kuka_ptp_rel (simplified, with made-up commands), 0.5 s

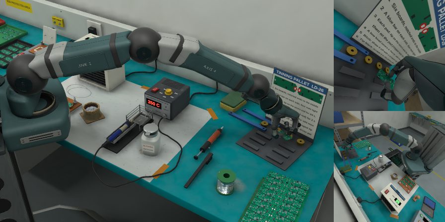R joints 19 69 50 21 -23, 800 -248 48, 1 -25 -97, 100 -1 2, 9, tips 17 30 107, 18 62 108, 7 45 63. Torso joints 574. Base. Camera 73 -1073 917, 28 75 -60, 94 -35 0

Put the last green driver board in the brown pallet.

PTP_REL {A1 -3.38, A2 -18.84, A3 25.68, A4 -6.51, A5 2.78}
GRIP(6.3)
SET_middle({middle_x 0.0, middle_y -1.4, middle_z 1.8})
